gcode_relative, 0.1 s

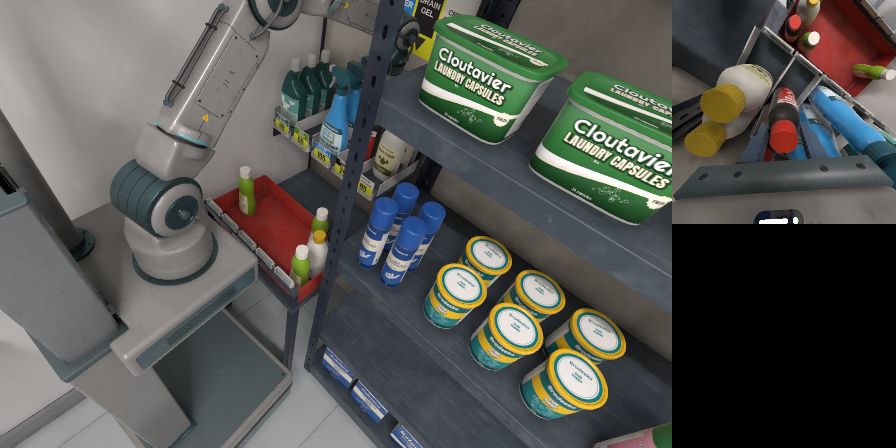R 676 -57 487, 8 6 -99, -57 82 0, 45. Base. Camera -126 -469 1000, 58 34 -75, 63 -77 14

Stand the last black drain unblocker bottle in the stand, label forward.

G91 G1 X0.1 Y0.1 Z6.9
